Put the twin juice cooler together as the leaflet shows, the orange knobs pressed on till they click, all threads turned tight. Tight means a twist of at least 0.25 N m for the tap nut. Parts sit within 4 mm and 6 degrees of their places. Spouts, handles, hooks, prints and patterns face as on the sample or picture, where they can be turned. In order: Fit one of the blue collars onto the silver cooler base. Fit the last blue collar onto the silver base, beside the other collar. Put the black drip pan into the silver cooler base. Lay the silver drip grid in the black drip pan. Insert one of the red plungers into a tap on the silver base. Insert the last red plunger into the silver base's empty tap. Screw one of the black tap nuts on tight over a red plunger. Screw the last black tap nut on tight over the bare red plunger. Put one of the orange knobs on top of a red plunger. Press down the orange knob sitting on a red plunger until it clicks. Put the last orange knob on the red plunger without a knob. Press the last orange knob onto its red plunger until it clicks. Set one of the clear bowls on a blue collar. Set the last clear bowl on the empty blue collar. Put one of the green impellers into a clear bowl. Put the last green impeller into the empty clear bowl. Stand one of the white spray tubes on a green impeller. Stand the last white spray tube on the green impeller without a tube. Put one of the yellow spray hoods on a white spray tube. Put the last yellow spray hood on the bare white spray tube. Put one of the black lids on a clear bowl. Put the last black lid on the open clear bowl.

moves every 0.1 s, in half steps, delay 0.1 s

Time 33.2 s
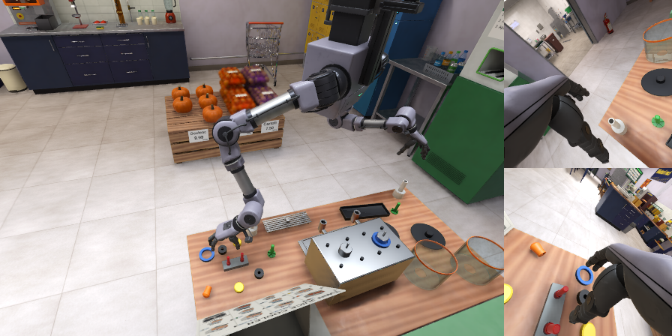C539 R481731405500600500400500503087t515496624i525598626m505599625r489540566l473538559e486616446 L713685512500600500402500520096t515512623i526395624m505394625r484394622l460398603e627663563

R409540522500526500500
R444544512502516501500
R479540506500506503500
R499524502
R502508501500500500500
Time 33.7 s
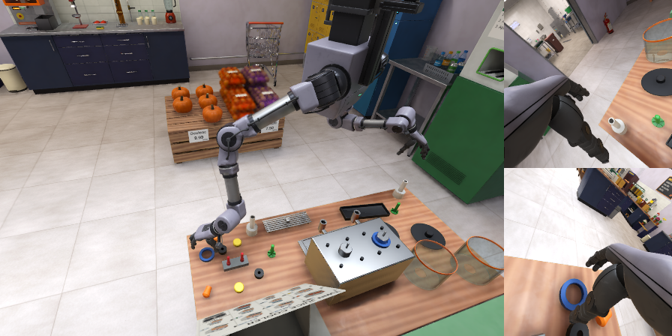C539 R461742410500600500403500523087t515496624i525598626m505599625r489540566l473538559e490625449 L713685512500600500402500520096t515512623i526395624m505394625r484394622l460398603e627663563

hold
hold
hold
R502516501t500501500m500499500
R500532503499500502500t500504500i500497500m500496500
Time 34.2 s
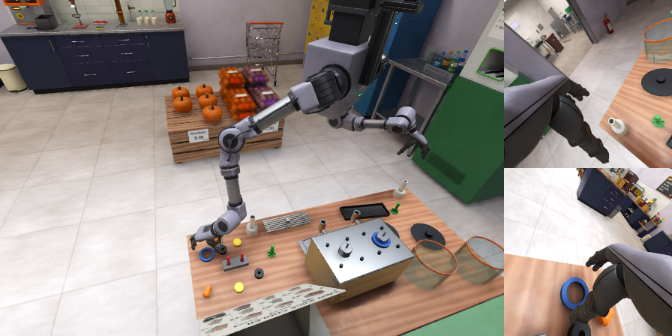C539 R461743410500600500403500523087t515496624i525598626m505599625r489540566l473538559e491626449 L713685512500600500402500520096t515512623i526395624m505394625r484394622l460398603e627663563

R503540505t500505500i500496500m500495500
R502540504t500505500i500496500m500495500
R499532502t500504500i500496500m500495500
R500526500t500505500i500496500m500495500
R500516500i500496500m500495500
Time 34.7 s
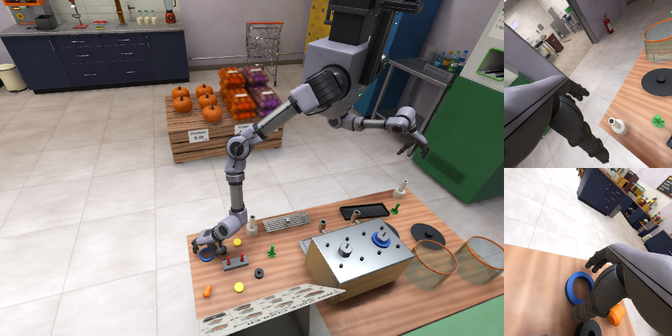C539 R461752410500600500403500523076t515502624i525593626m505593625r489540566l473538559e498636451 L713685512500600500402500520096t515512623i526395624m505394625r484394622l460398603e627663563

R500510500t500504500i500496500m500495500
Rt500504500i500496500m500495500
Rt500504500i500496500m500495500
Rt500504500i500496500m500495500
Rt500499500i500496500m500501500
R500502500i500496500m500501500
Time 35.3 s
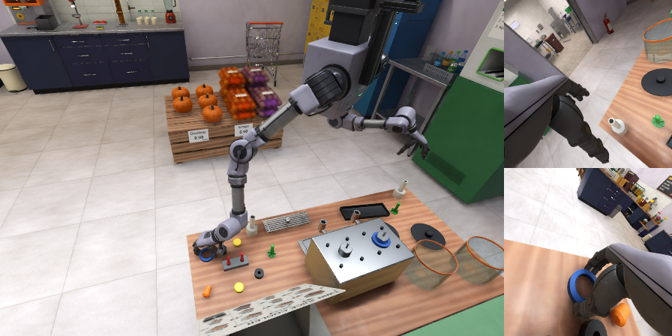C539 R461754411500600500403500523063t515507624i524585626m505585625r489540566l473538559e501639450 L713685512500600500402500520096t515512623i526395624m505394625r484394622l460398603e627663563

Ri500501500
Rt501509500i500498500m500495500r500500499
Rt501518499i500494500m500491499r500500497l500500498
Rt501524498i499489499m500488498
Rr500500497l500500497
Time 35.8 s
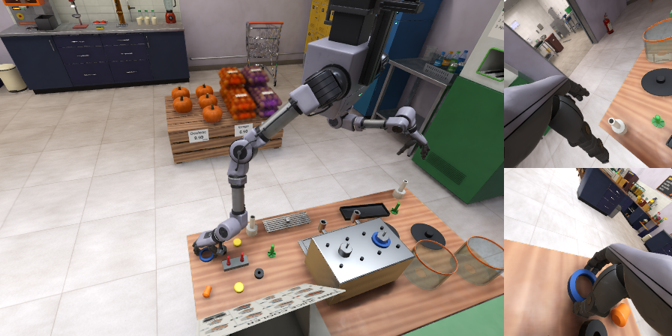C539 R461754411500600500403500523061t515509624i524584626m505585625r489540564l473538558e501640450 L713685512500600500402500520096t515512623i526395624m505394625r484394622l460398603e627663563

Ri499487499m500487498r500500497
Rt502522497i499488499l500500498
Rr500500497l500500498
Rr500501497l500500498
hold
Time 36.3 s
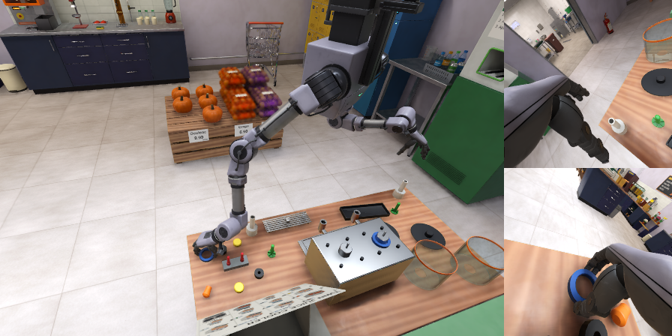C539 R461754411500600500403500523060t514509624i524583625m505584625r489540560l473538555e501640450 L713685512500600500402500520096t515512623i526395624m505394625r484394622l460398603e627663563

R502496501r500501497l500501498
R504474501
R511450502500498500500
R542440507500488500500r500501499l500501498
R579442513501480498500
